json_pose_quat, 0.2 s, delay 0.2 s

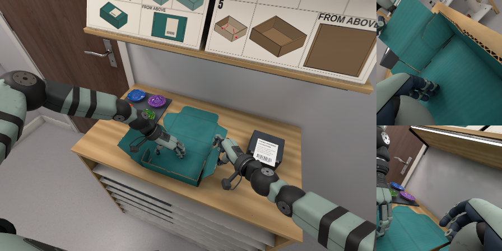R 519 -93 114, 20 58 -79, 77 41 49, 24, tips 8 13 92, 14 62 91, 5 37 64, -8 34 56. L 507 73 13, 3 -2 -100, -21 98 -2, 81, tips 13 7 102, 18 -89 104, 3 -89 105, -11 -90 102. Base. Camera 153 -125 645, 62 22 -75, 36 -93 2
{"right": {"position": [0.519, -0.093, 0.114], "rotation": [0.050, -0.438, -0.839, -0.320], "gripper": 0.024, "thumb": [0.008, 0.013, 0.092], "index": [0.014, 0.062, 0.091], "middle": [0.005, 0.037, 0.064], "ring": [-0.008, 0.034, 0.056]}, "left": {"position": [0.507, 0.073, 0.013], "rotation": [0.014, -0.108, 0.994, -0.010], "gripper": 0.081, "thumb": [0.013, 0.007, 0.102], "index": [0.018, -0.089, 0.104], "middle": [0.003, -0.089, 0.105], "ring": [-0.011, -0.090, 0.102]}, "base": [0.000, 0.000, 0.000]}

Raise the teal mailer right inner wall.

{"right": {"position": [0.521, -0.040, 0.118], "rotation": [0.053, -0.440, -0.836, -0.322], "gripper": 0.020, "thumb": [0.020, 0.018, 0.089], "index": [0.014, 0.063, 0.092], "middle": [0.005, 0.036, 0.063], "ring": [-0.008, 0.034, 0.057]}, "left": {"position": [0.504, 0.075, 0.001], "rotation": [0.005, -0.107, 0.994, 0.006], "thumb": [0.014, 0.007, 0.102], "middle": [0.003, -0.093, 0.105]}}
